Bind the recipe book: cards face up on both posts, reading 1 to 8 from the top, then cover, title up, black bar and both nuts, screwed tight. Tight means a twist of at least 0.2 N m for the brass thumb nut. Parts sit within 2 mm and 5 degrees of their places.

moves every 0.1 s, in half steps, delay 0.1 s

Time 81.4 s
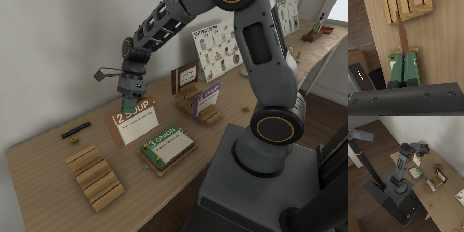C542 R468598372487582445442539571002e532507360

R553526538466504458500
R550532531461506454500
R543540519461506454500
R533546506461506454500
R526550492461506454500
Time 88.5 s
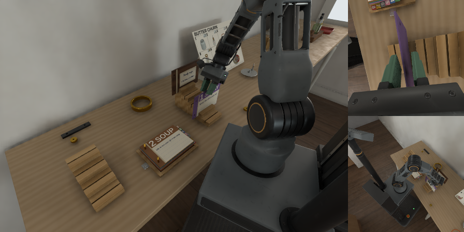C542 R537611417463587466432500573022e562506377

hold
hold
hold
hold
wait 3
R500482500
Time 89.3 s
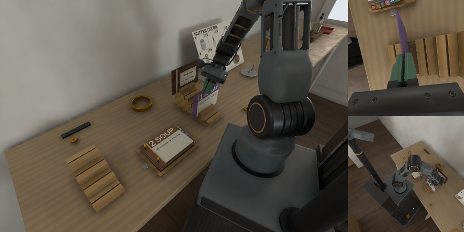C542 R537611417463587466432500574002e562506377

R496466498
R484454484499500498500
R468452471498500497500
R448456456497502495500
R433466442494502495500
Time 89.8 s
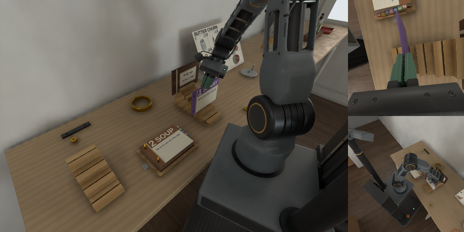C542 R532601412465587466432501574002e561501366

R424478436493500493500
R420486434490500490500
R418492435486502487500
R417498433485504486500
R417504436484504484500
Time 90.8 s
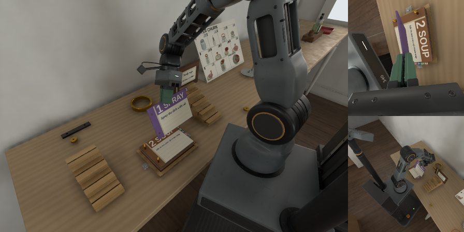C542 R491599380492580440445547569002e538506366

R458534468459508455500
R479542480461508454500
R496550491460506457500
R502554496460506457500
R506554498462508456500
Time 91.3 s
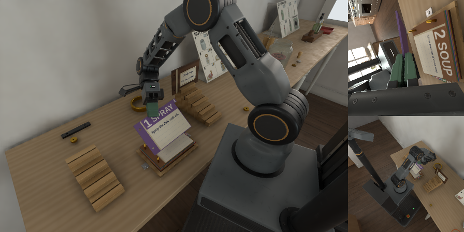C542 R483611374517546413481588543002e518527379

R507552500462508456500
R504540499469506466500
R504530499477504474500
R503516501488502486500
R500506500
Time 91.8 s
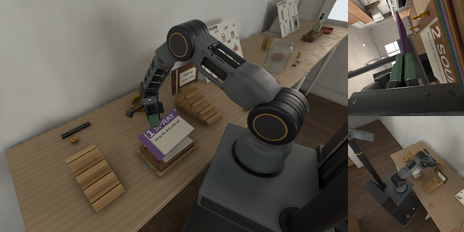C542 R485621374522517404510598520002e512547387

hold
hold
R502504499
R501508497
R499514498500502500500
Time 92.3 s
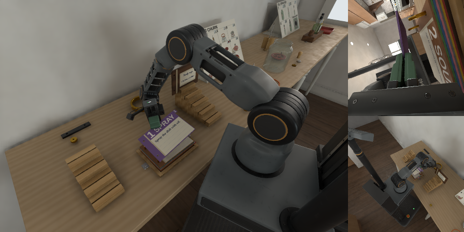C542 R484623373522517404510598519002e511547387

R499518498
R500522500
R500522500498500504500
R500526500494500512500
R500528500491500516500
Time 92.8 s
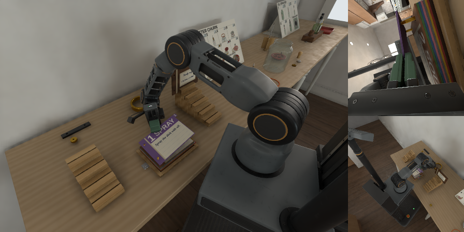C542 R484628373521515403506598517002e510553388

R500524500491500516500
R500518500492500513510
R500510500496500508500
hold
hold
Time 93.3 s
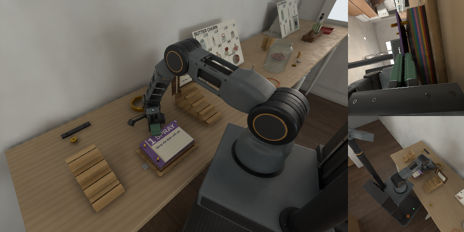C542 R485632373521512403497599511012e510557389

hold
hold
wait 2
R488500511506492505500
R479500522510484510500
R488500528511482512500
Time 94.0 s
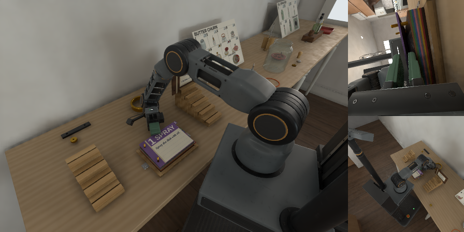C542 R482632376526516405492599515012e509558388

R506498530511482512500
R523498537511478512500
R530496543510476515500
R514482534511484516500
R493462522514494517510
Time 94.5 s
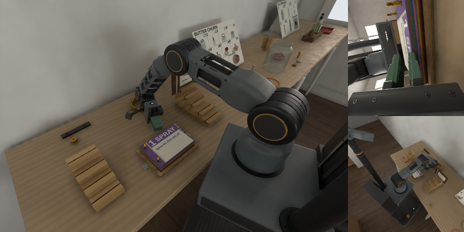C542 R486629386539532413475594523012e510555389

R482440513516500520500
R479420512518504526500
R480408514519506528500
R481402515519506528500
R481402515521506527500
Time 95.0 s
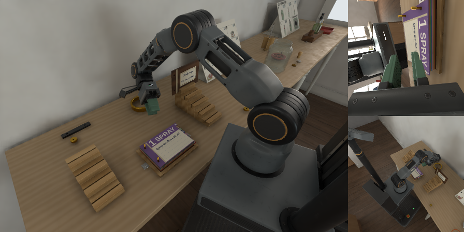C542 R481606390524555420455579541022e517533383

R481402515521506527500
R489410522519504528500
R500422534519504528500
R519444555518506526500
R536460573519506528500
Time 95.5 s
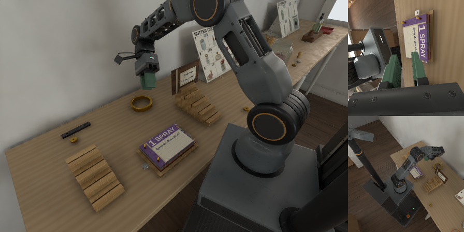C542 R481586400504573432439556557022e530516377

R547474582520506525500
R550480587520506525500
R555486586519504524500
R560490583518504522500
R565496579515504521500
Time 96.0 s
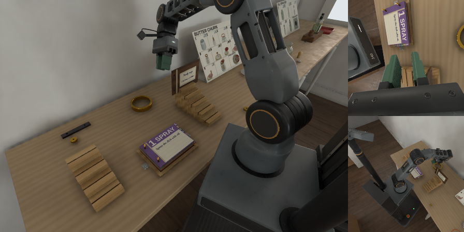C542 R495582421485582445433532567022e542512380

R568504574514504520500
R571508575515504519500
R574508575515504519500
R572508572514504517500
R568508570514502517500
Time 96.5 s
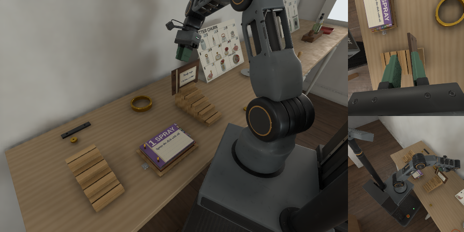C542 R514583441467584457432510572022e553513386

R556506556512502514500
R541504542507502510500
R523502523503502505500
hold
R500500500
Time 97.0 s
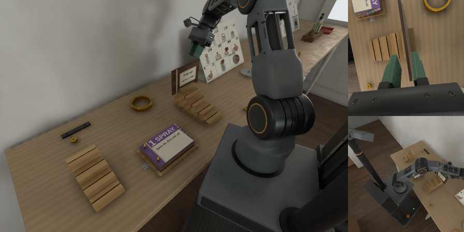C542 R524584451460584463432500574022e558516390

hold
R498502501
R503514505
R508528509
R511540509
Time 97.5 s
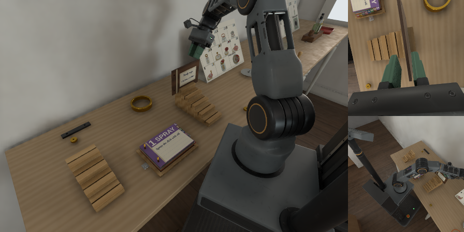C542 R525588452460584463432500574022e558517392

R508544509
R505538504
R501526502
R500512500
hold
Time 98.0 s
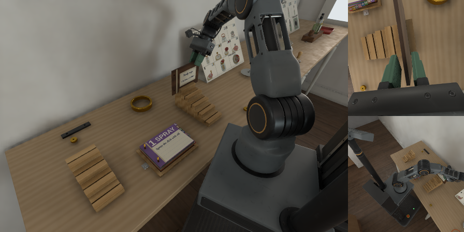C542 R526595453460584463432501574022e558520395

hold
R500500500501500502478
hold
hold
hold
hold
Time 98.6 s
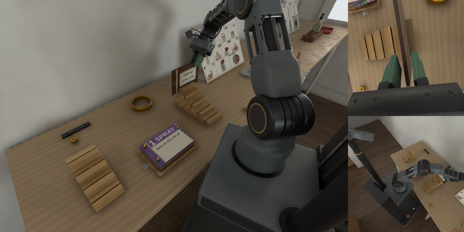C542 R526596453460584463432500574017e558520395

hold
hold
hold
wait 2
R499484498
R497468495
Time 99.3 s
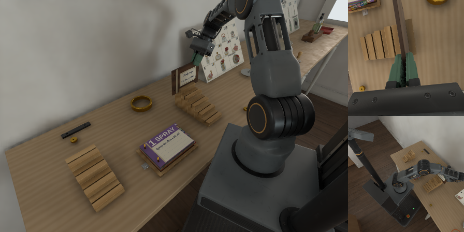C542 R526595453460584463432500574005e558520394

R484458484499500498500
R468460471498500497500
R445472453495500496500
R430484441494500495500
R423492434492500491500
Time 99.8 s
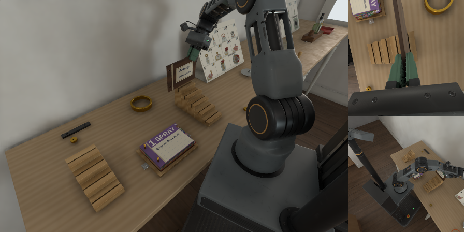C542 R515586443462584461433504574005e554513387

R419496432488502489500
R419498432486502487500
R420500434485500486500
R424504433483502483500
R432510430479502480500
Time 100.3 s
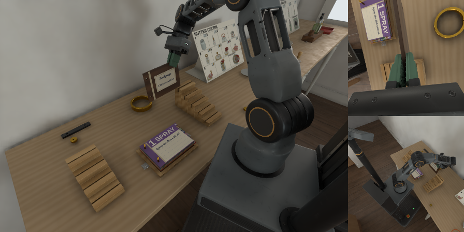C542 R495586426472583452435520573005e543512381

R446522423472502473500
R460532418465504463500
R471540420462504459500
R484546424459502458500
R503554430457504459500
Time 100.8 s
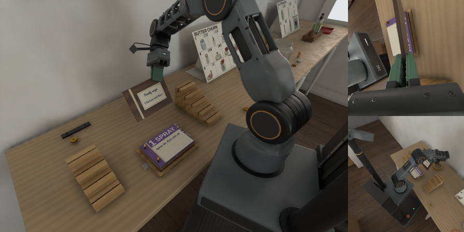C542 R483595403498568426452564560005e530520383

R519558440459504458500
R535562449458504456500
R541566454458504456500
R545568459458504456500
R541562462462504459500
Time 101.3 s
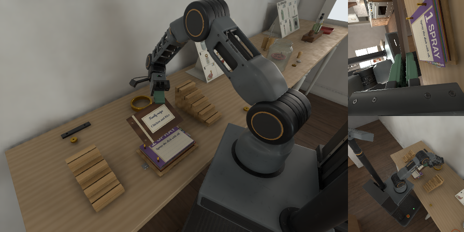C542 R490611390514535407483593533005e522537391

R535552466466502465500
R526538475476502475500
R514522488488502486500
hold
hold
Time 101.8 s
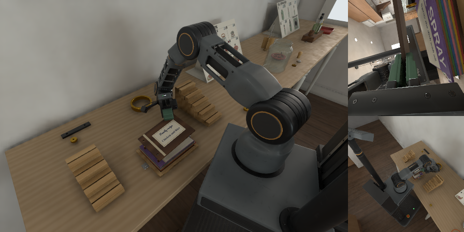C542 R497621384517509402507599511005e519548395

hold
R502504499
R501510497
R499518498
R499522498498502501500
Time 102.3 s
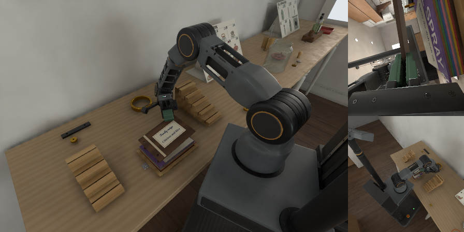C542 R497623383517510402507599511005e519549395

R500526500498502504500
R501528502498500504500
R500526500498500504500
R500520500499500506510
R500512500
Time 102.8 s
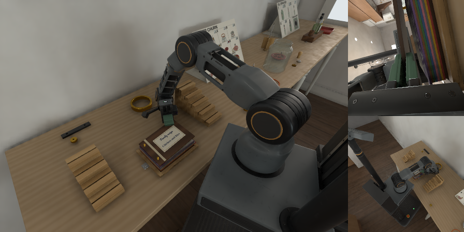C542 R497630384516508402504600509005e518556397

R500504500499500503500
hold
hold
hold
hold
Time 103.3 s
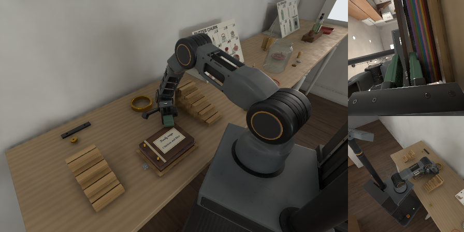C542 R497631384516509402502600509016e518556397

hold
R468502500508480509500
R445502502518462519500
R463500506518456522500
R504498519515458521500
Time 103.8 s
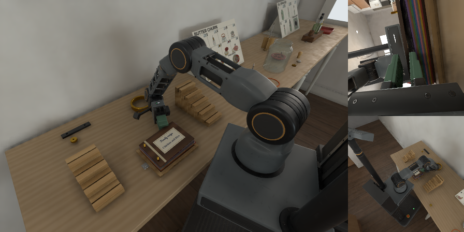C542 R490631384536520409488598517016e512557391

R533498538511462519500
R540496548509466516500
R521484537509478516500
R495472521515494514522
R485468517527512503500
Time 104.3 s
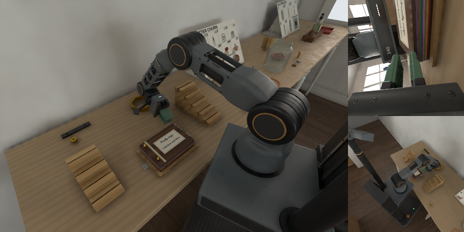C542 R495627394550539423468591526015e513550390

R488468525539526493500
R494474533548538481500
R498482536553548471500
R501486536552556466500
R503488537550560467500
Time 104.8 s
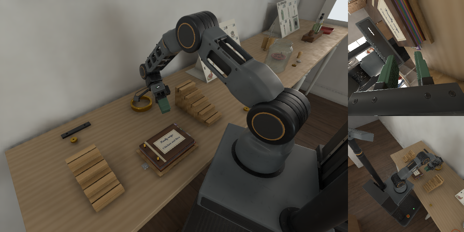C542 R494622402533562429503575566038e520537389

R503486537547562470500
R502486538544564472500
R502486538542568473500
R503484537539570475500
R502484538534574479500
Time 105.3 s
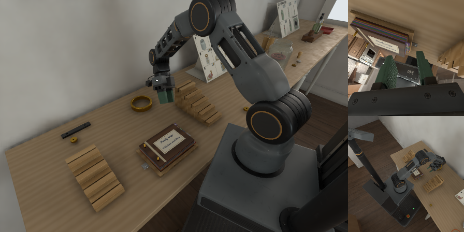C542 R495618412512582444564536568037e529525387

R502484538531574481500
R502484538529576482500
R502484538527578486500
R503484539525580490500
R503482539522582492500
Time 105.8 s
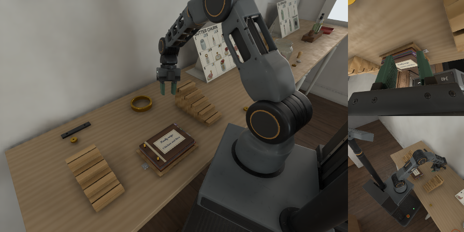C542 R496613423490595469599512504037e537516383

R503482537518582495500
R502484538518582497500
R503484539516582501500
R503482539513582505500
R503482537511582509500
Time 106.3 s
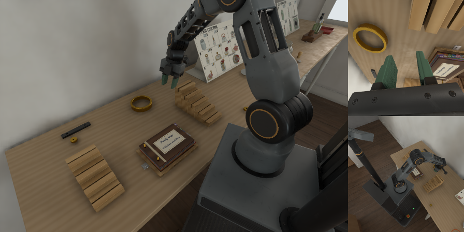C542 R497609433477597494578515440037e543510378

R503480537511582512500
R505480538510580518500
R505482538508578519500
R504484531505566518500
R502488523505548514500
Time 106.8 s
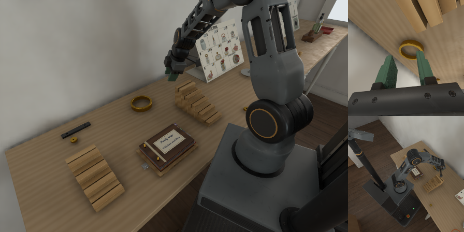C542 R498604443468592522517528406037e546507374

R502494513503526508500
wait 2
R500500500500500500500
hold
B501500505
B502500515
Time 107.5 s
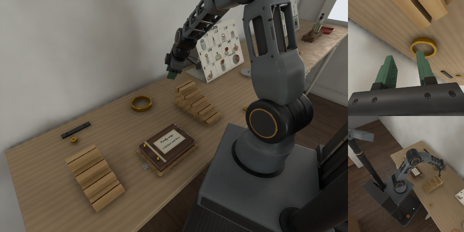C542 R498603444468591527504530405037e546506373

B503500527
R499500498 B504500538
R499500498 B506500547
R496500498 B507500555
B508500563
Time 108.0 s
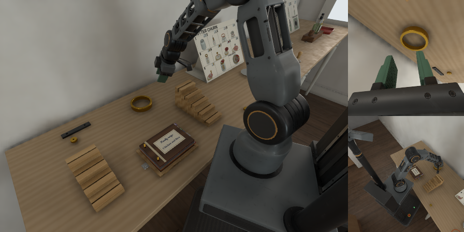C542 R479604431464591522519530406037e538506369

B508501569
B509501574
B509501576
B509501578
B510501579
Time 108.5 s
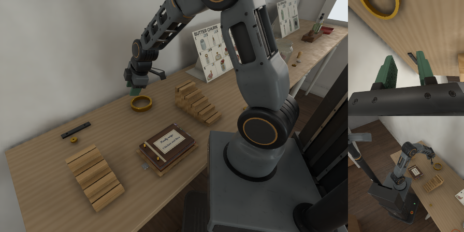C542 R453604405460591512541530414037e525506357

B510501580
R499500498 B509501576
B509501572
B508501566
B507501558
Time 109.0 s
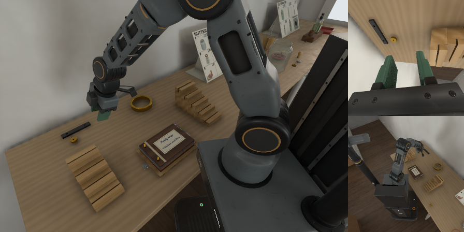C542 R432604364458591499566530431037e515506342

R501500502 B506501552
B505500542
R499500503 B504500533
B503500523
B502500513
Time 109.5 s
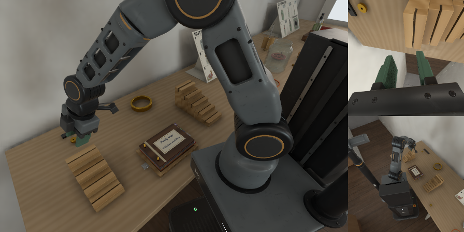C542 R426604342459591493575530441037e512506333

R501500502 B505500504
B516500500
B532500499
B544500499
R494502499 B547500499
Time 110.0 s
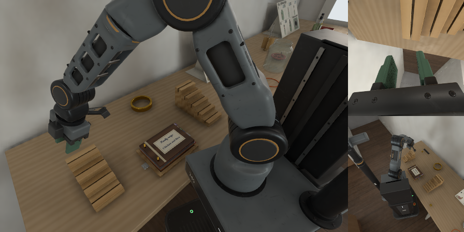C542 R414604336459591493576530442037e500506328

B542500499
B531500499
B515500499
hold
hold
